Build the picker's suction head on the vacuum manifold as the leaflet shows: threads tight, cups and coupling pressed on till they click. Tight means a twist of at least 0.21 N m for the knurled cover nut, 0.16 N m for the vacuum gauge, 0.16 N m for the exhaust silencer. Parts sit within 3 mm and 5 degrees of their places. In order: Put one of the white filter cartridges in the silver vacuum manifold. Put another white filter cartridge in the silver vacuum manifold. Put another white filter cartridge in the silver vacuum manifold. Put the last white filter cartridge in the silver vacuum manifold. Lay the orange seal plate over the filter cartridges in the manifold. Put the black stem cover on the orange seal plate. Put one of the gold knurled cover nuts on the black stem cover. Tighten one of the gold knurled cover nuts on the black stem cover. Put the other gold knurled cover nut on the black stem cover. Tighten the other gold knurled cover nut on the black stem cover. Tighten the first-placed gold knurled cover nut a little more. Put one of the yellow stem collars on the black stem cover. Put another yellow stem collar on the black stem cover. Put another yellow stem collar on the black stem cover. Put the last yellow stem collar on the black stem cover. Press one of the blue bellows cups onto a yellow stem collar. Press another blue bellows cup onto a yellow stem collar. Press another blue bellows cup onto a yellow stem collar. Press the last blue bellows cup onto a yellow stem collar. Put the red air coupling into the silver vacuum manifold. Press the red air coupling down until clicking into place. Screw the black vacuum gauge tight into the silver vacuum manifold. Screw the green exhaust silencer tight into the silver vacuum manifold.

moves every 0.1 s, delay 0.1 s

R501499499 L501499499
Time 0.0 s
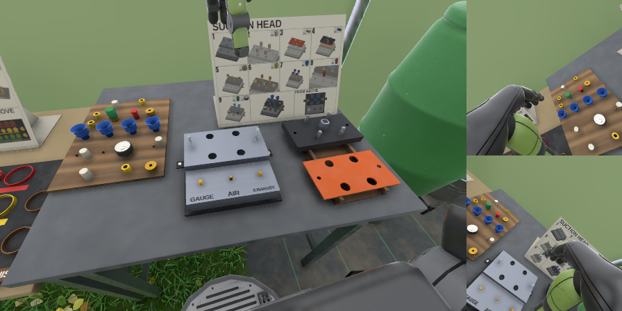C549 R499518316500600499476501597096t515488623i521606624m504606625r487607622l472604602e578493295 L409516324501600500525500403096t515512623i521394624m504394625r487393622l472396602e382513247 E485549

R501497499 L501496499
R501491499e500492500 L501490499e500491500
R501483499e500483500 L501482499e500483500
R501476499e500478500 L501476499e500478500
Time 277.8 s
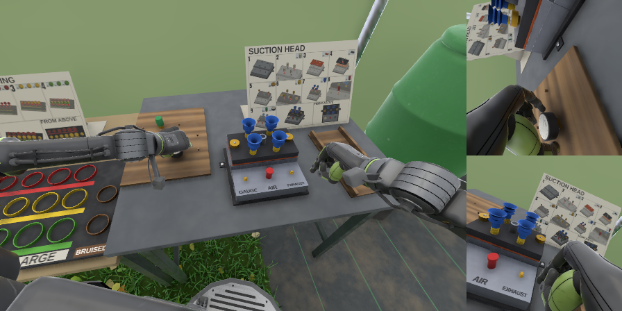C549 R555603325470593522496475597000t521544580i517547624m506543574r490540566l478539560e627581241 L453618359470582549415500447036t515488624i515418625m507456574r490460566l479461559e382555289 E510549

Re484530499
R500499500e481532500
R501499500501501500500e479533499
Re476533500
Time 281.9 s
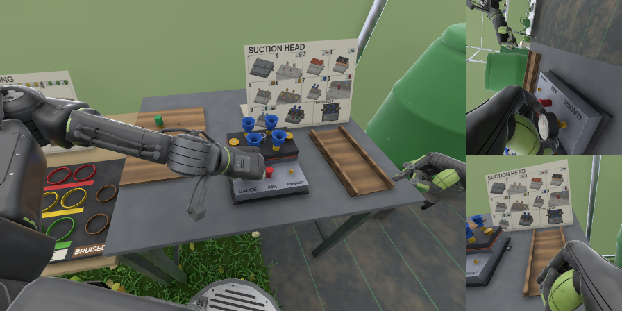C549 R605602317429570508510499600000t521544580i517547624m506543574r490540566l478539560e621595220 L510604327506582557400500510025t515481624i515427625m507455563r490457556l478458551e409550314 E510549

hold
hold
R499499500 L499499499
hold
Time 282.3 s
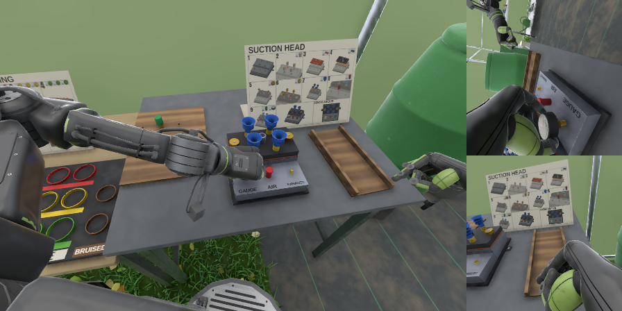C549 R605602317429570508510499600000t521544580i517547624m506543574r490540566l478539560e621595220 L509604327506582557400500510025t515481624i515427625m507455563r490457556l478458551e408550314 E510549

L499500499
L499501499
L499502500
L499503500
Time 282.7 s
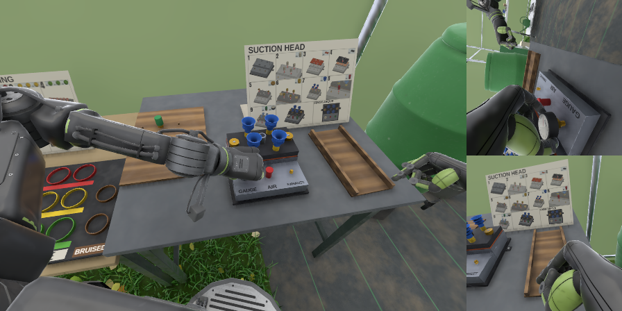C549 R605602317429570508510499600000t521544580i517547624m506543574r490540566l478539560e621595220 L509605327506582557400500510025t515481624i515427625m507455563r490457556l478458551e408550314 E510549

L498503499
L498504499
L499504499
L499504499
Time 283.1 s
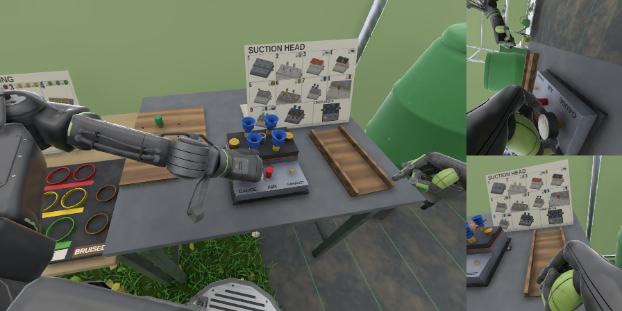C549 R605602317429570508510499600000t521544580i517547624m506543574r490540566l478539560e621595220 L509607327506582557400500510025t515481624i515427625m507455563r490457556l478458551e408552314 E510549

L499503499
hold
L499499499
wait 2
L498499499
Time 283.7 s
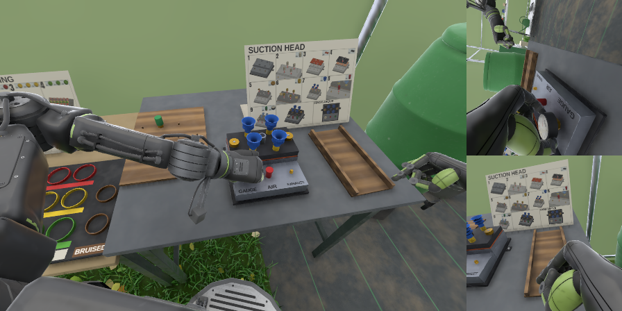C549 R605602317429570508510499600000t521544580i517547624m506543574r490540566l478539560e621595220 L509608327506582557400500510025t514481624i514427625m507455563r490457556l478458551e409553314 E510549

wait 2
Lt501490498i502510498
Lt500498500i500502500
Lt500502500i500498500
Lt500503500i500498500
hold
Lt500501500
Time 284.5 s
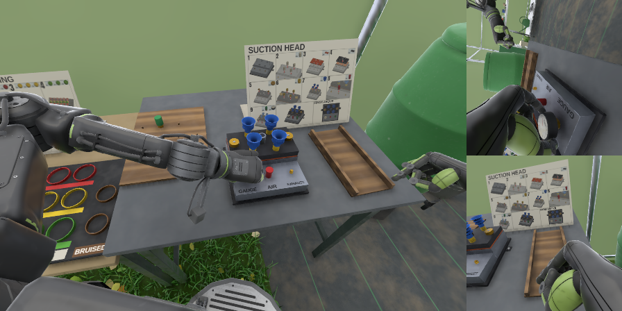C549 R604602317429570508510499600000t521544580i517547624m506543574r490540566l478539560e621595220 L509608327506582557400500510029t514483624i514424625m507455563r490457556l478458551e408553314 E510549

L503499495
L511499485
L513499485m500500501r500500501l500500501
L506499500t502495500
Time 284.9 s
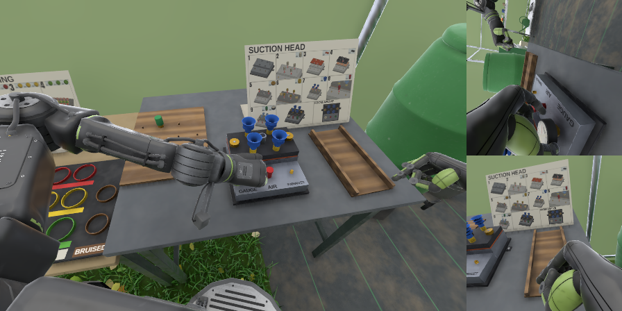C549 R605602317429570508510499600000t521544580i517547624m506543574r490540566l478539560e621595220 L512608323505582557400500509036t513491624i515424625m507455563r490457556l478458551e411554315 E510549

L501499515t503490500
L504499522t501487500
L501500521t500485499
L480499513t500484499
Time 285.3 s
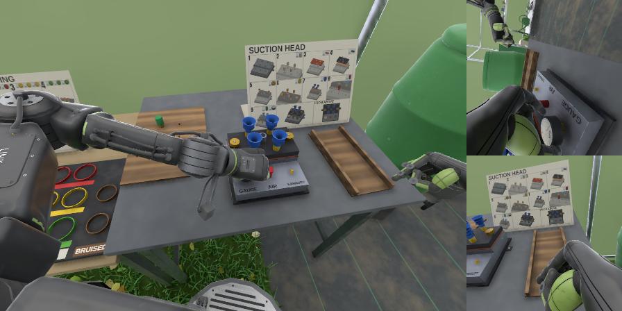C549 R605602317429570508510499600000t521544580i517547624m506543574r490540566l478539560e622595221 L514608330505582557400500509036t515491624i515424625m507455564r490457557l478458552e413553316 E510549

L468499502t501488499
L481499488t500499500m500501503r500501502l501501502
L495499478t500505501i501503500m500501504l501502503e499501499
L494499475i502508500m500501504
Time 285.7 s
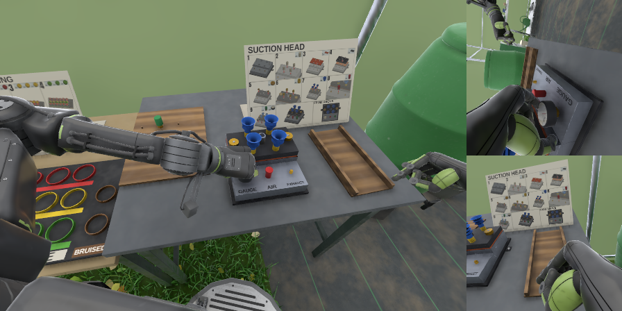C549 R604602317429570508510499600000t521544580i517547624m506543574r490540566l478539560e621595220 L505608329506582557400500509028t515478624i513415625m507456565r490458558l478459553e404553311 E510549

L498499478t500504501i503512500r500501502
L518500487t500502500i502514499
L530500498i501512499
L518500511i500501500m500500502r500500502l500500501
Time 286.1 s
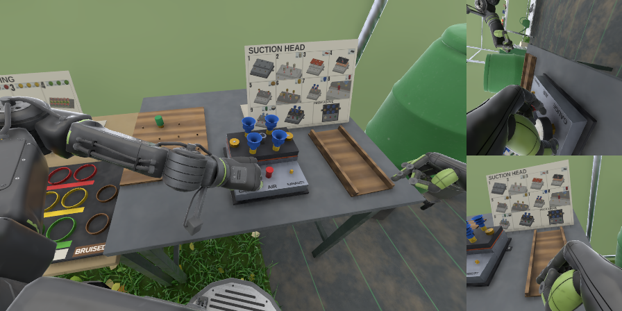C549 R604602317429570508510499600000t521544580i517547624m506543574r490540566l478539560e622595221 L510608322506582557400500510027t515483624i516426625m507456568r490459560l479460555e408555314 E510549

L504499519i499496501m500500503l500500502
L503499525t497493500r500500502
L500500522t496489500r500500502
L480500513t497486500i500499500e478492489
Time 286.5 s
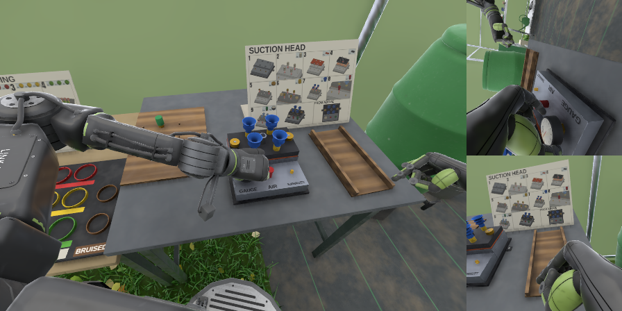C549 R605602317429570508510499600000t521544580i517547624m506543574r490540566l478539560e622595221 L513608330505582557400500509037t516492624i515424625m507456571r490459563l478460557e413554316 E510549

L468499502t498490499e467493482
L481498488t500498500m500500501r500501501l500500501
L495499478t501503500m500500502
L494499474i501509500
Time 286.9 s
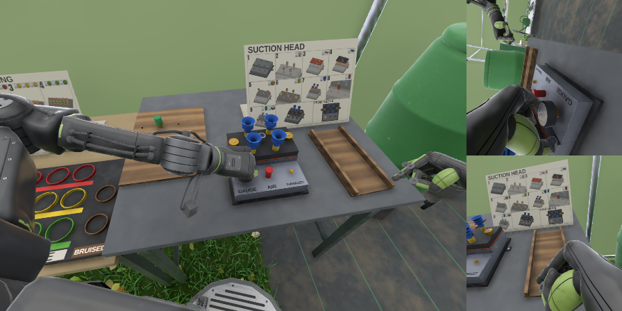C549 R604602317429570508510499600000t521544580i517547624m506543574r490540566l478539560e621595220 L505608329506582557400500509030t514480624i513414625m507456572r490460564l478460558e404552311 E510549

L497499478i502513500
L518499487i502515499
L531500498i502513499
L518500511i500502500r500500501l501501501
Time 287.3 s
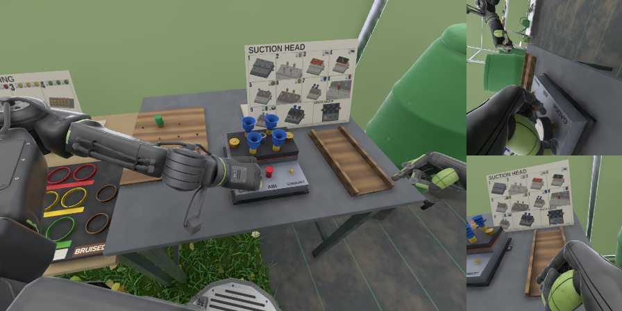C549 R604601317429570508510499600000t521544580i517547624m506543574r490540566l478539560e622595221 L511608322506582557400500510027t515483624i515426625m507456573r490460564l478460558e408555314 E510549

L503499520i500496500
L503500525t497492500i499495500e501492501
L500500521t497489500e499492499
L480499513t498487500
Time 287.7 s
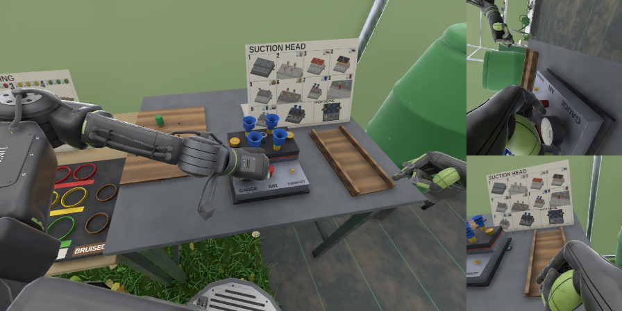C549 R605601317429570508510499600000t521544580i517547624m506543574r490540566l478539560e622594221 L514607330505582557400500509036t515491624i515424625m507456573r490460565l479461559e413552316 E510549

L468499502t499489499
L480499488t500498500m500500501
L495499478t501502500
L495499474t501504500i502510500
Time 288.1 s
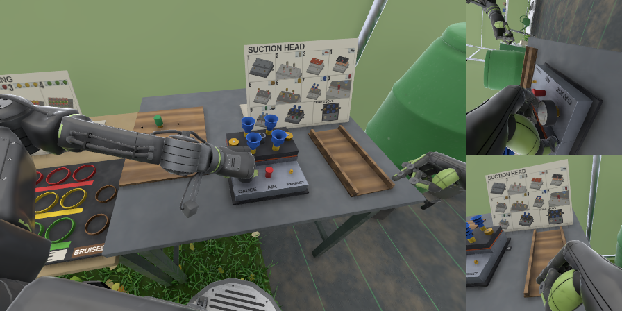C549 R604602317429570508510499600000t521544580i517547624m506543574r490540566l478539560e621595220 L505608329506582557400500509030t514480624i513413625m507456574r490460565l479461559e404552311 E510549

L498499477i503513500
L518499486i502515500
L530500498i501512499
L518500511i500501500
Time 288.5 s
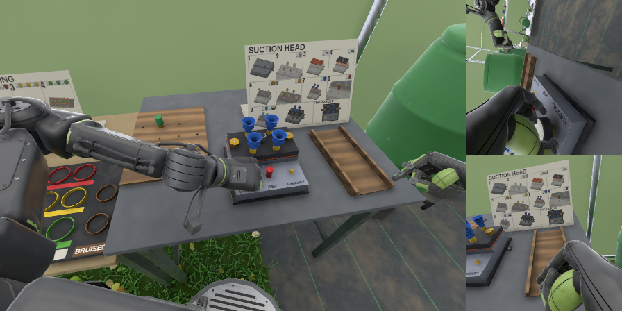C549 R604601317429570508510499600000t521544580i517547624m506543574r490540566l478539560e622595221 L511608322506582557400500510027t515483624i516426625m507456574r490460565l479461559e408555314 E510549

L503499520i499496500
L503500525t497493500e501491501
L500500522t496489500e499493499
L480499513t497487500
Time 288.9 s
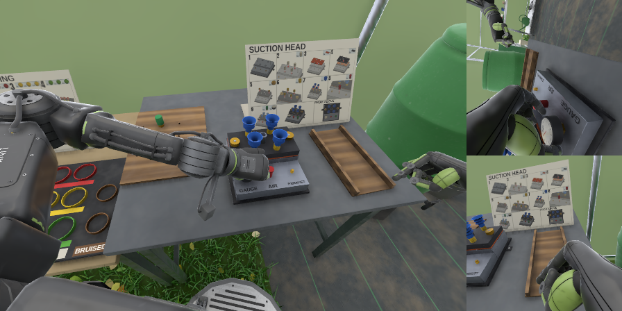C549 R605601317429570508510499600000t521544580i517547624m506543574r490540566l478539560e622594221 L514607330505582557400500509036t515491624i515424625m507456574r490460565l479461559e413553316 E510549

L468499502t499492500
L480499487t501499500
L495498478t501502500i501503500
L495498474t501503500i502509500
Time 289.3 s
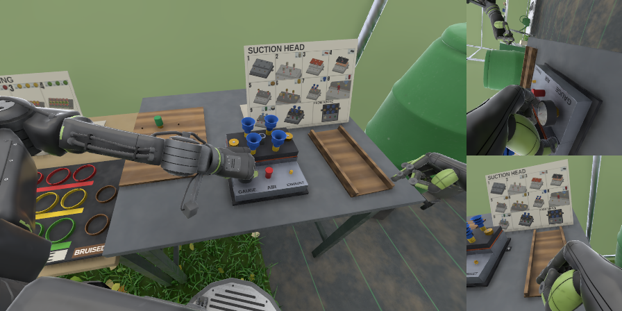C549 R604602317429570508510499600000t521544580i517547624m506543574r490540566l478539560e621595220 L505609329506582557400500509031t514481624i513414625m507456574r490460565l479461559e404553311 E510549

L498499477i502513500
L518499486i501515500
L530499498i501512500e537501520
L518500511i500501500r500500501
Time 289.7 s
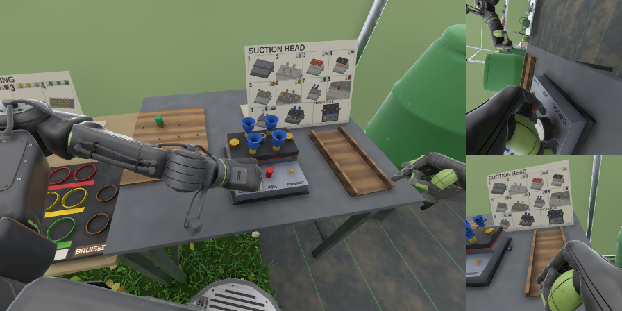C549 R604602317429570508510499600000t521544580i517547624m506543574r490540566l478539560e622595221 L511608322506582557400500510027t515483624i515426625m507456574r490460565l479461559e408556314 E510549

L503499519i500496500
L503500525t497492500
L500500522t497489500
L480500513t498486499
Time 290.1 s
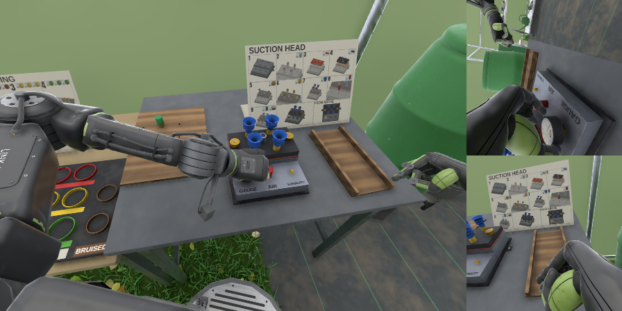C549 R605602317429570508510499600000t521544580i517547624m506543574r490540566l478539560e622595221 L514608330505582557400500509037t515492624i515424625m507456574r490460566l479461559e413554316 E510549

L468499502t499489499
L480498488t500498500
L495499478t500503501
L494499474i501510500
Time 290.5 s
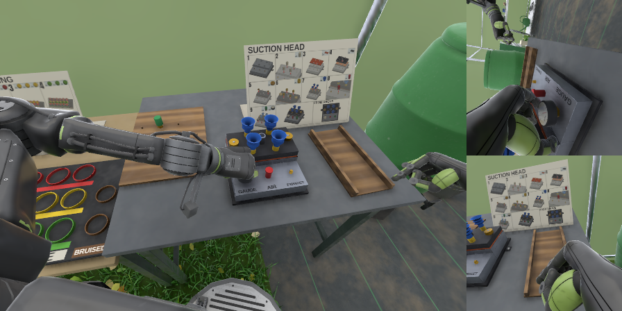C549 R604602317429570508510499600000t521544580i517547624m506543574r490540566l478539560e621595220 L505608329506582557400500509030t514480624i514413625m507456574r490460566l479461559e404553311 E510549

L497499477t501503500i502514500e502501501
L518499487i501516500
L531500498i501513499
L518500510i500501500
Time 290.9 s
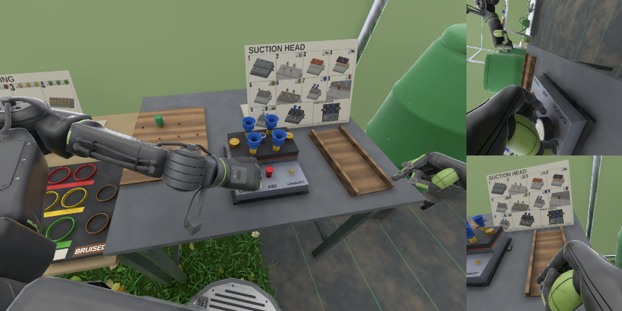C549 R604601317429570508510499600000t521544580i517547624m506543574r490540566l478539560e622595221 L511608322506582557400500510027t515484624i515426625m507456574r490460566l479461559e408555314 E510549

L503499519i499496500
L503500525t497492500i499495500
L500500522t496489500
L480499513t497486499
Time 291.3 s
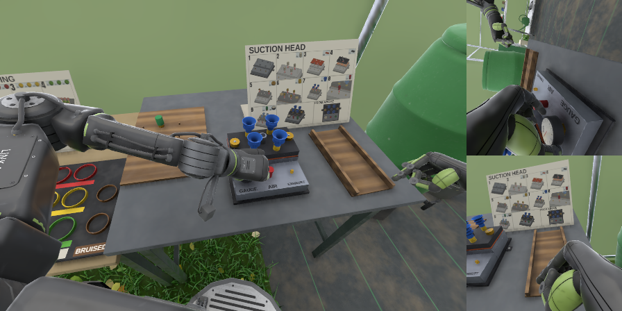C549 R605602317429570508510499600000t521544580i517547624m506543574r490540566l478539560e622595221 L514608330505582557400500509036t516492624i515424625m507456574r490460566l479461559e413554316 E510549

L468499502t498490499
L481499488t500498500e483497490
L495499478t501503500i501503500
L494499474i502509500
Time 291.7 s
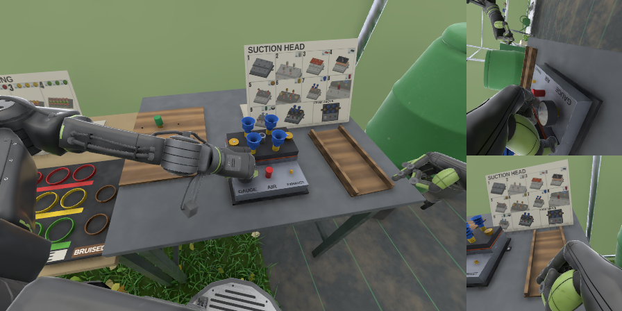C549 R604602317429570508510499600000t521544580i517547624m506543574r490540566l478539560e621595220 L505608329506582557400500509030t514480624i513414625m507456574r490460566l479461559e404553311 E510549

L497499477t501503500i503513500
L518499486i502515500
L530500497i501513500
L518500511i500502500
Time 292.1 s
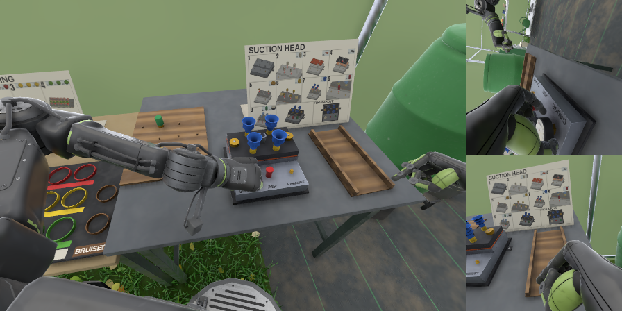C549 R604601317429570508510499600000t521544580i517547624m506543574r490540566l478539560e622595221 L511608322506582557400500510027t515484624i516426625m507456574r490460566l479461559e409555314 E510549

L503499520i500496500
L503500525t497493500i499495500
L508501524t493490500
L507500515t491486500
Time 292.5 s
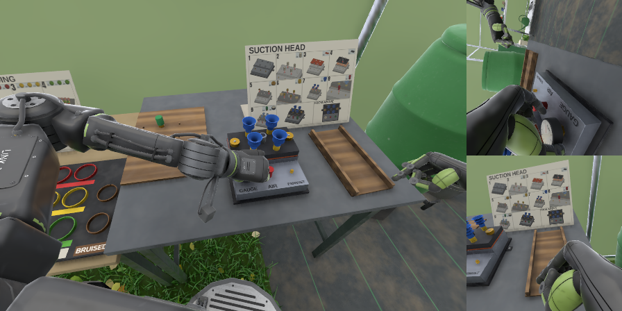C549 R605601317429570508510499600000t521544580i517547624m506543574r490540566l478539560e622595221 L514608329504582557400499508040t521495624i515424625m507456574r490460566l479461559e413554317 E510549

L504499505t493483500
Lt497484499i500498500
Lt499483499
L495498500t501484499
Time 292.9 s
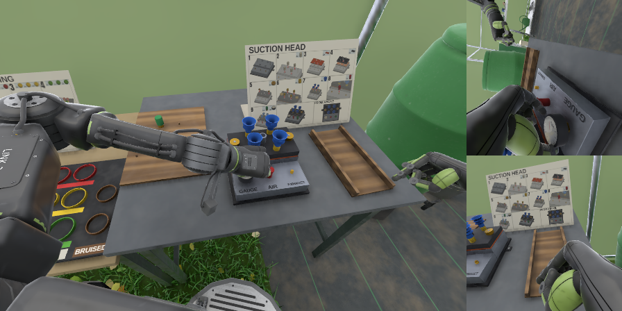C549 R605602317429570508510499600000t521544580i517547624m506543574r490540566l478539560e622595220 L514609331505582557400500509033t511488624i515425625m507456574r490460566l479461559e414554316 E510549

Re500500501 L476498502t502484499i499497500e475493487
L467499498t503487499i500499500
L480499487t502499500
L495499478t502508501i501503500
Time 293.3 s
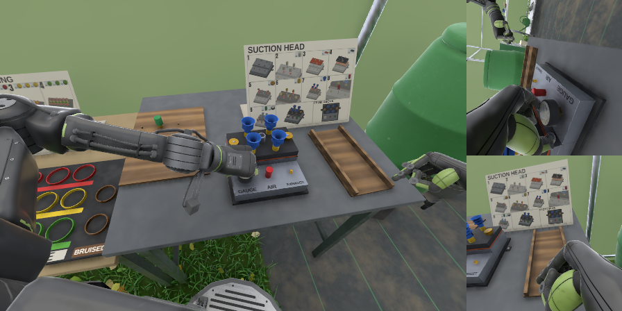C549 R604602317429570508510499600000t521544580i517547624m506543574r490540566l478539560e621595220 L505608331506582557400500509022t514473624i514416625m507456574r490460566l479461559e404552311 E510549

L495499473t501510501i502509500
L498499474i503513500
L518500483i503516500
L530500497i502513500
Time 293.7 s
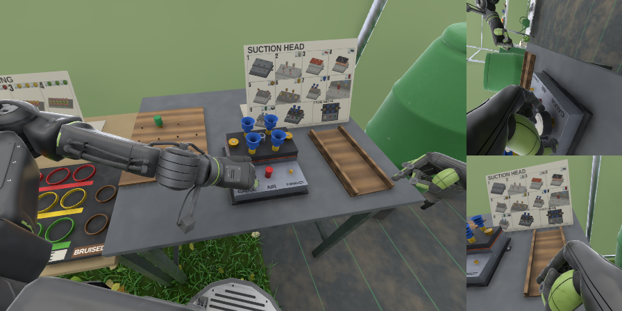C549 R604602317429570508510499600000t521544580i517547624m506543574r490540566l478539560e621595220 L506608322506582557400500509029t515483625i515421625m507456574r490460566l479461559e404555311 E510549

L517500511t500501500i500501500
L503499520i499496500
L503500526t496494499e501491501
L499501526t491492499e499491499
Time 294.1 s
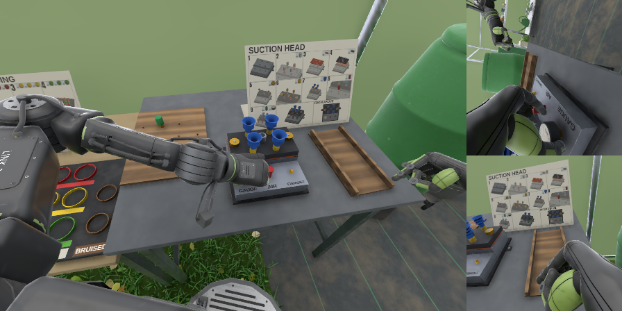C549 R605601317429570508510499600000t521544580i517547624m506543574r490540566l478539560e621595221 L513608326505583556400500509036t524491625i515424625m507456574r490460566l479461559e413555317 E510549

L479501521t490488500i500499500e477497487
L469500507t491486499e466497481
L480500489t498496500e482500489
Re500502501 L495498478t500501500e497504498
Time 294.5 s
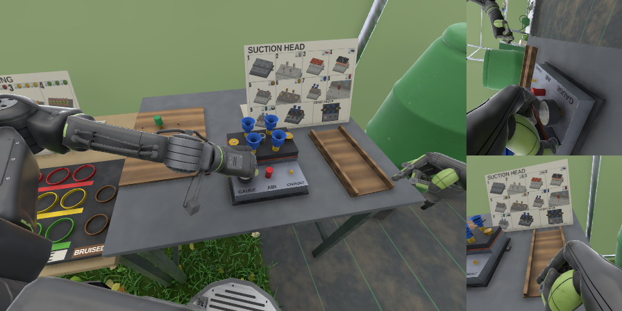C549 R604602317429570507510499600000t521544580i517547624m506543574r490540566l478539560e621595220 L505608331505582557400500509029t513481624i514417625m507456574r490460566l479461559e405552311 E510549

L494499472i502507500
L494499473t502503500i503512500
L504500486i503516500
L513500500i502515499
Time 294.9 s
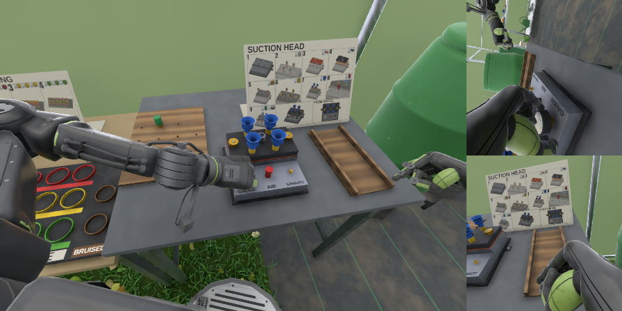C549 R604601317429570508510499600000t521544580i517547624m506543574r490540566l478539560e621595220 L504608322506582557400500509031t515483624i515418625m507456574r490460566l479461559e403554311 E510549

L511499513i501509499
L505499516
L500499511i500502500
Li500501500
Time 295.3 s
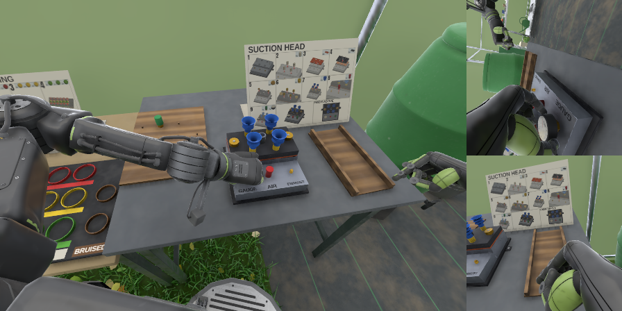C549 R604602317429570508510499600000t521544580i517547624m506543574r490540566l478539560e621595221 L509608327506582557400500510027t515484624i516427625m507456574r490460566l479461559e408554314 E510549

L497499501
Li499501500
Lt500495500i499500500
Li499499500
Lt500495500
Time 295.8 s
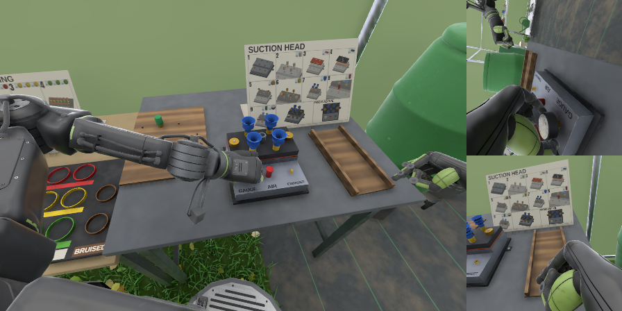C549 R604601317429570508510499600000t521544580i517547624m506543574r490540566l478539560e621595221 L509608327506582557400500510027t515483624i516425625m507456574r490460566l479461559e408554314 E510549

Lt500491499i500511499r500500499
Lt501478495i502525494m500500497r500500497l500499498
Lt503466489i505536487l500500497
L499499500500502500500t503465488i505535487m500500497r500500497l501500497
L498499499500506500500t503464488i504536487m500500497r500500497l501500498
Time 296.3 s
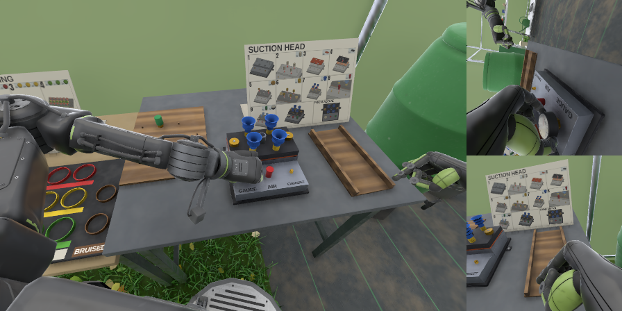C549 R605601317429570508510499600000t521544580i517547624m506543574r490540566l478539560e621595221 L509608327506582557400500510023t515480624i517426625m507456572r491460564l479461557e408554314 E510549

L498500498500509500500m500500497r500500497l501499498
L498499500500510500500m500500497r500500497l500500498
L498499500500511500500
L498499500500511499500t501466488i507537486m500500497r499500497l500500498
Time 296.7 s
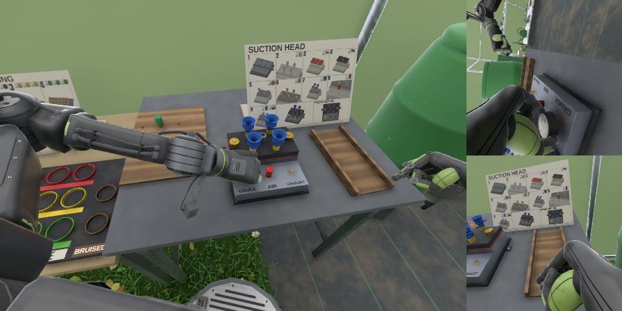C549 R605601317429570508510499600000t521544580i517547624m506543574r490540566l478539560e621595221 L509608327511582556402499521023t517479624i514426625m507456568r491460560l479460554e406551313 E510549

L499500499500510499500
L499500499500507499500t500466488m500500497r500499498l500499498
L499500499500505499500
L499500499500505499500
